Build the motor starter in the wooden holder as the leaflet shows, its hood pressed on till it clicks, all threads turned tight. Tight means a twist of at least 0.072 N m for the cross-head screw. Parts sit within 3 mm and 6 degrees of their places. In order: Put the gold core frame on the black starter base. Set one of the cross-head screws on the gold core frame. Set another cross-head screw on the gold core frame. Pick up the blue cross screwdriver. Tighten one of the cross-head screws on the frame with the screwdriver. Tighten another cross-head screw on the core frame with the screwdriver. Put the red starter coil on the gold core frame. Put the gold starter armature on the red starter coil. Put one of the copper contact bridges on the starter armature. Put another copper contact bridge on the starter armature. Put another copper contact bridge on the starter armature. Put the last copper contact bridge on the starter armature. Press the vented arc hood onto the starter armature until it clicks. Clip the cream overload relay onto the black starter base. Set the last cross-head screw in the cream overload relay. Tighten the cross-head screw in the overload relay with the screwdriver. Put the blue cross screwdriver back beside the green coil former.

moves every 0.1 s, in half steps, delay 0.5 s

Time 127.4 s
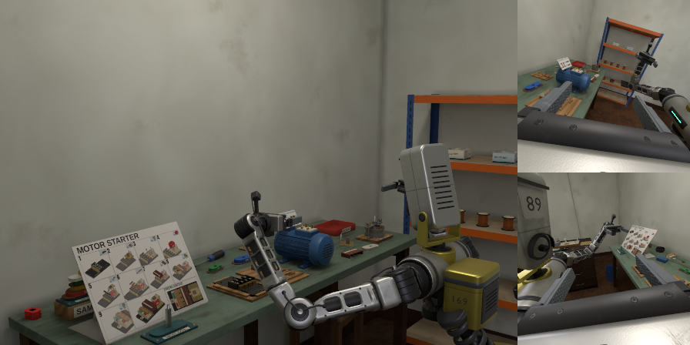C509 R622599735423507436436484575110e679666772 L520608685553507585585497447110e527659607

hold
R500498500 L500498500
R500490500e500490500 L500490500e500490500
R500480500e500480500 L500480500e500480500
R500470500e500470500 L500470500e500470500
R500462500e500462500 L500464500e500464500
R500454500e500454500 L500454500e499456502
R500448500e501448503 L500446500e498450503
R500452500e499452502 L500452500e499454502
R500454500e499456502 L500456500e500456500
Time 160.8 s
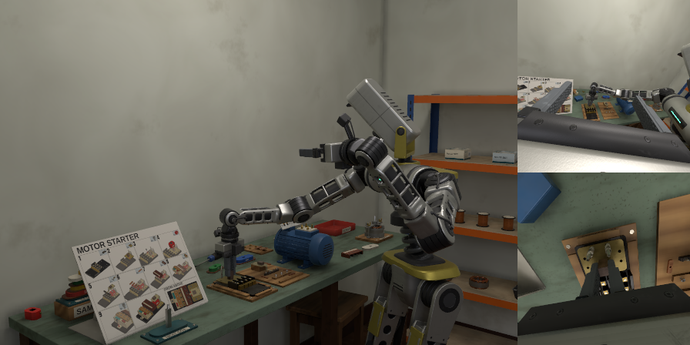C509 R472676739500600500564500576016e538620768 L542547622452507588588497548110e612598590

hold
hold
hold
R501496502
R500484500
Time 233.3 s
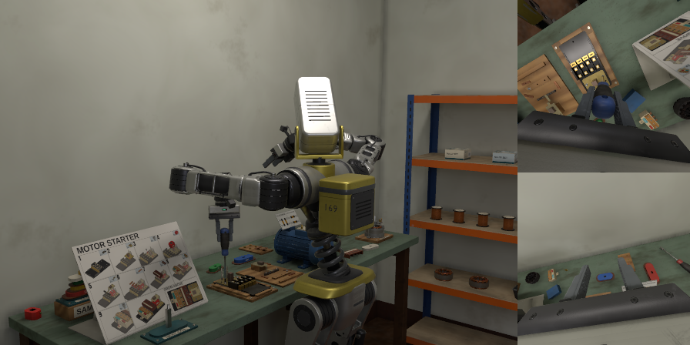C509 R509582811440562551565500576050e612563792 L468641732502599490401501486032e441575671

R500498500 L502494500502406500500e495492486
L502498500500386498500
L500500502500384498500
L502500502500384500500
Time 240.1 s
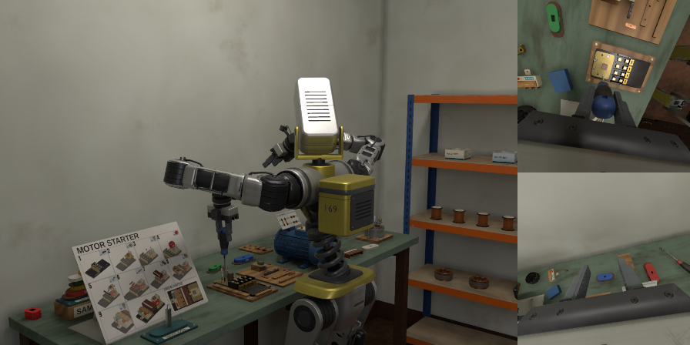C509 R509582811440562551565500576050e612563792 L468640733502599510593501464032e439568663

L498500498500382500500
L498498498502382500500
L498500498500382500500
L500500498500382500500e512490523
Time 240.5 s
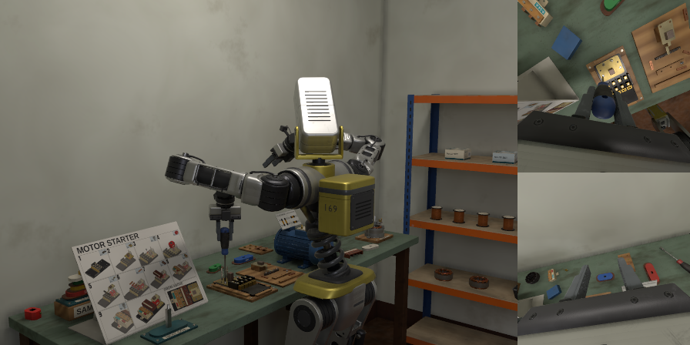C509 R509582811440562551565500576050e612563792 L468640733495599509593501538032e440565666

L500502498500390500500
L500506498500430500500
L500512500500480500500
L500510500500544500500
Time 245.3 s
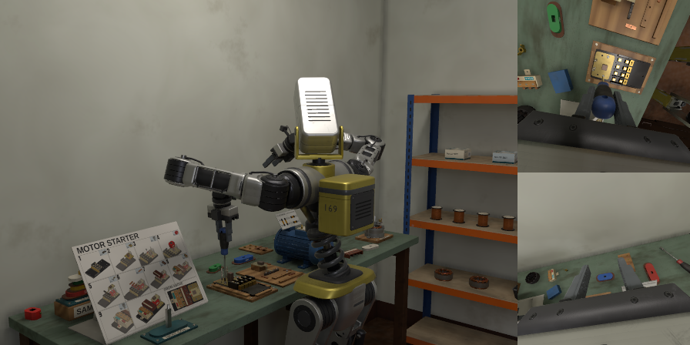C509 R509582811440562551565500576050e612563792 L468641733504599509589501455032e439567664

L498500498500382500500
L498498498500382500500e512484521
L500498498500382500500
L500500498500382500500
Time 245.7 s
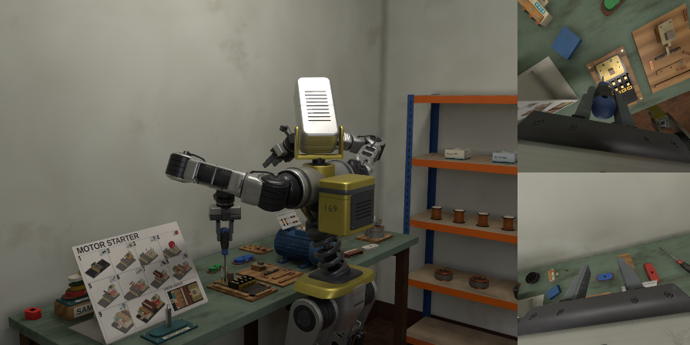C509 R509582811440562551565500576050e612563792 L468641733495599509593501538032e441564666

L500502498500390500500
L500508500500430500500
L500512500500482500500
L500510500502544500500e498500496
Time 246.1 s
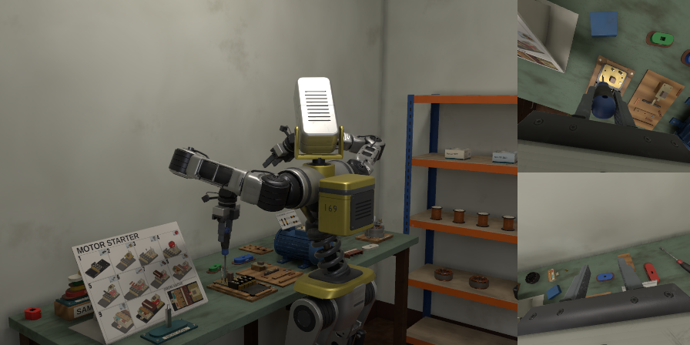C509 R509582811440562551565500576050e612563792 L468641733490599501521501598032e443561671

L500508500500592500500
L500508502500616500500
L500508502500620500500
L500508500500622500500
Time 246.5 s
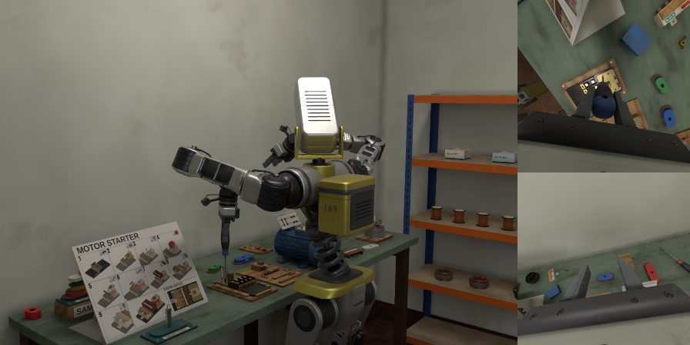C509 R509582811440562551565500576050e612563792 L467642733490599498485501599032e444561673

L500508500500622500500
L502508500500622500500e490512479
L502508500500622500500e491514483
L502508500500622500500e493516487
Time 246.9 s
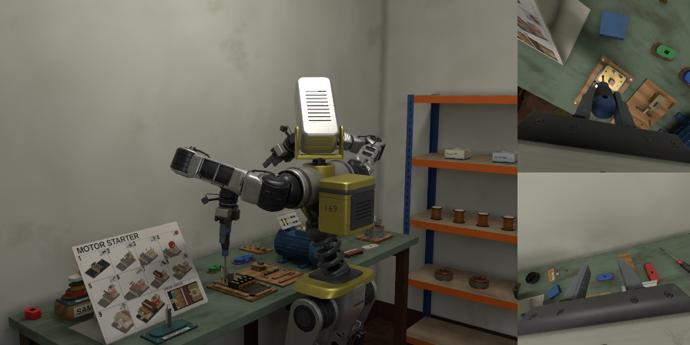C509 R509582811440562551565500576050e612563792 L468642733491599505552501585032e443562670

L502508500500620500500
L502508498500620500500
L500508498500622500500
L500508498500622500500
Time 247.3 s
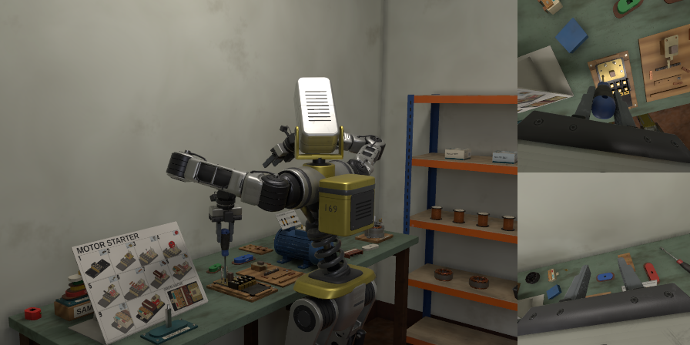C509 R509582811440562551565500576050e612563792 L468642733497599510599501514032e440565665

L500508498500622500500e500512506
L500508498500622500500
L500508498500620500500
L500508498502620500500
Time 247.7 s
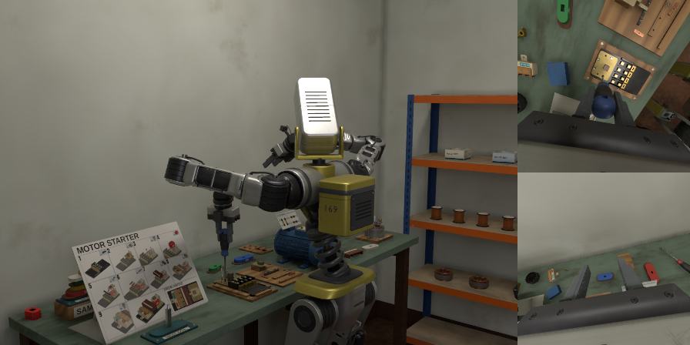C509 R509582811440562551565500576050e612563792 L468642733507599507567501426032e439568664

L498508496502622500500
L498508498502622500500
L498508498500622500500e507504519
L498508500500622500500e507498517
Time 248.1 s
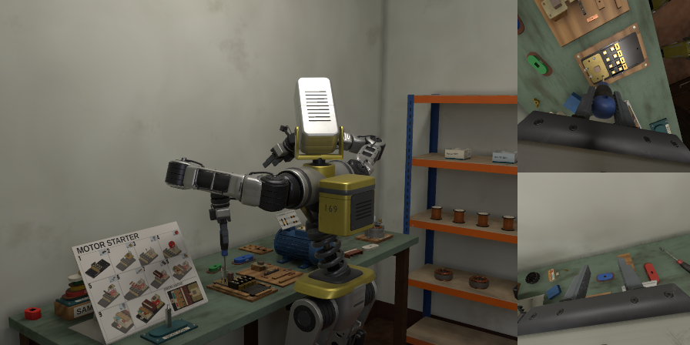C509 R509582811440562551565500576050e612563792 L469642733510599499488500401032e440571666

L498508500500614500500
L498508500502574500500
hold
hold
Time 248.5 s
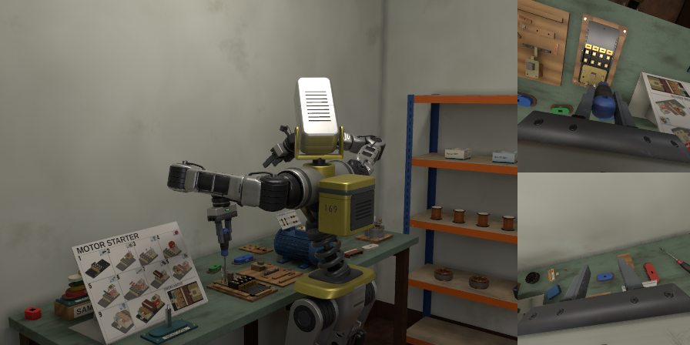C509 R509582811440562551565500576050e612563792 L468642732507599493422501437032e441573670

L500508500500502500500
hold
hold
L500500500502496500500
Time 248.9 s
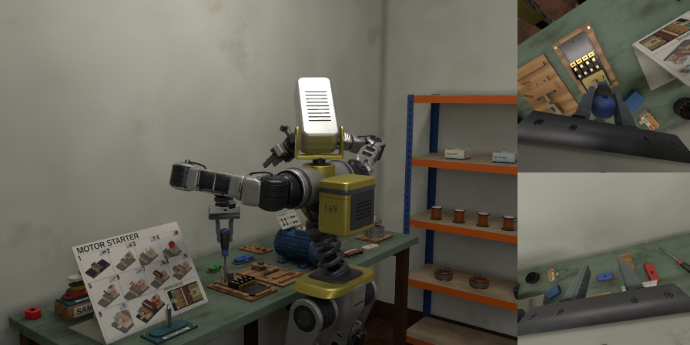C509 R509582811440562551565500576050e612563792 L468642732502599490401501486032e441573672

L500494500502482500500
L500492500502444500500
L500494500502406500500
L502498500500388498500
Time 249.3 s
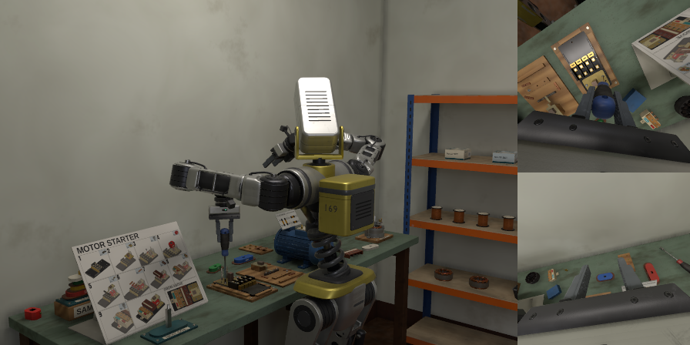C509 R509582811440562551565500576050e612563792 L468642732502599490401500486032e442573672

L502500502500384498500e495494486
L502500502500382498500
L502498502500382500500
L500500502500382500500e497486486
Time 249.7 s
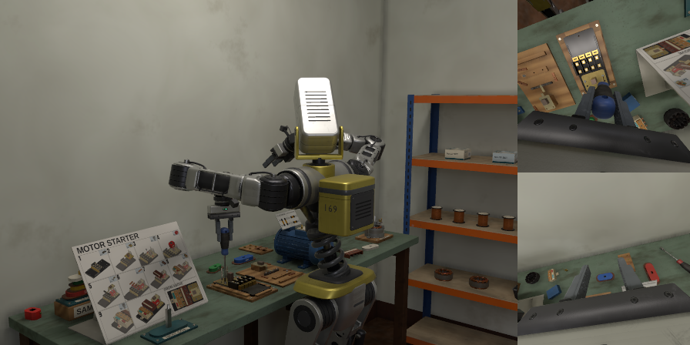C509 R509582811440562551565500576050e612563792 L468641732505600492414500450032e441572670

L498500502500382500500
L498500502500382500500
L500498502500384500500
L498498502500384500500e502480496
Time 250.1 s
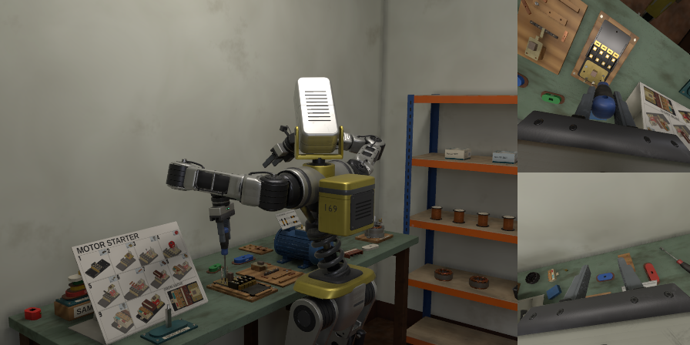C509 R509582811440562551565500576050e612563792 L469641733510599499481501402032e439571666

L498500500500382500500
L498500502500382500500
L500500500500382498500
L498498500500382500500e509478513
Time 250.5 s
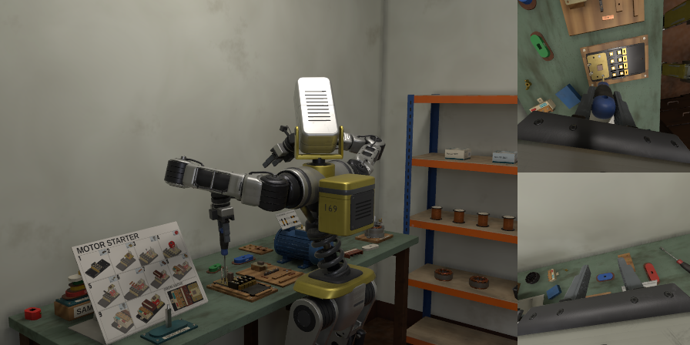C509 R509582811440562551565500576050e612563792 L468641733506600508570501428032e439568664

L498500498500382500500
L498500500500382500500
L498500498500382500500
L498500498500382500500e514484523
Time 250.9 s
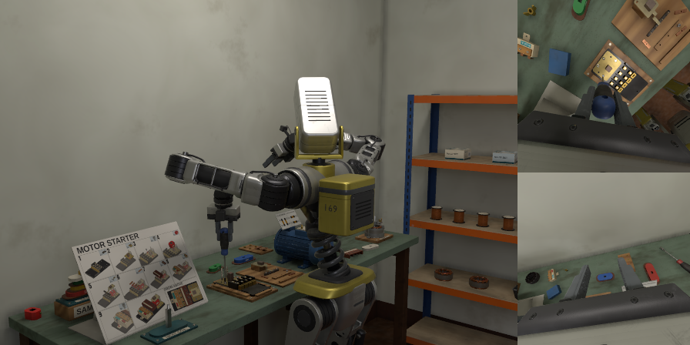C509 R509582811440562551565500576050e612563792 L468641733499599510600501506032e440565665

L500500498500382500500
L500498498500382500500
L500500498500390500500
L500508500500430500500
